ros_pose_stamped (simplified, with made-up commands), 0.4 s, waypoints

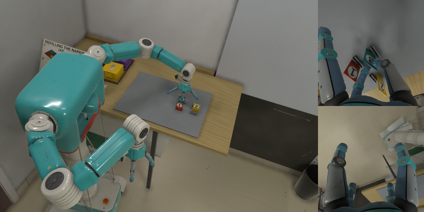R 417 -260 1136, 0 0 -100, -15 99 0, 126, tips 0 -73 124, 73 0 123, 0 73 123, -72 0 123. L 539 452 891, 0 -1 -100, -6 100 -1, 1, tips 0 7 124, 96 0 109, 0 -7 124, -95 0 110. Base. Camera 554 -816 2023, -9 71 -70, 97 21 9
right_pose: {position: {x: 0.4170, y: -0.2597, z: 1.1363}, orientation: {x: 0.075, y: -0.997, z: 0.000, w: 0.001}}
right_gripper: {position: 0.1261}
right_thumb: {thumb_x: 0.0000, thumb_y: -0.0726, thumb_z: 0.1236}
right_index: {index_x: 0.0726, index_y: 0.0000, index_z: 0.1231}
right_middle: {middle_x: 0.0000, middle_y: 0.0730, middle_z: 0.1234}
right_ring: {ring_x: -0.0723, ring_y: 0.0000, ring_z: 0.1232}
left_pose: {position: {x: 0.5394, y: 0.4524, z: 0.8908}, orientation: {x: 0.028, y: -1.000, z: 0.003, w: 0.001}}
left_gripper: {position: 0.0008}
left_thumb: {thumb_x: 0.0000, thumb_y: 0.0073, thumb_z: 0.1238}
left_index: {index_x: 0.0960, index_y: 0.0000, index_z: 0.1085}
left_middle: {middle_x: 0.0000, middle_y: -0.0069, middle_z: 0.1243}
left_ring: {ring_x: -0.0951, ring_y: 0.0000, ring_z: 0.1096}
base: {forward: 0.0000, left: 0.0000, turn_left: 0.000}

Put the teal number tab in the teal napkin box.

right_pose: {position: {x: 0.4169, y: -0.2596, z: 1.1363}, orientation: {x: 0.075, y: -0.997, z: 0.000, w: 0.001}}
right_gripper: {position: 0.1257}
right_thumb: {thumb_x: 0.0000, thumb_y: -0.0725, thumb_z: 0.1236}
right_index: {index_x: 0.0721, index_y: 0.0000, index_z: 0.1232}
right_middle: {middle_x: 0.0000, middle_y: 0.0725, middle_z: 0.1236}
right_ring: {ring_x: -0.0720, ring_y: 0.0000, ring_z: 0.1234}
left_pose: {position: {x: 0.5391, y: 0.4528, z: 0.9278}, orientation: {x: 0.028, y: -1.000, z: 0.003, w: 0.001}}
left_gripper: {position: 0.0000}
left_thumb: {thumb_x: 0.0000, thumb_y: 0.0018, thumb_z: 0.1201}
left_index: {index_x: 0.0910, index_y: 0.0000, index_z: 0.1125}
left_middle: {middle_x: 0.0000, middle_y: 0.0031, middle_z: 0.1196}
left_ring: {ring_x: -0.0907, ring_y: 0.0000, ring_z: 0.1130}
base: {forward: 0.0002, left: 0.0000, turn_left: -0.001}
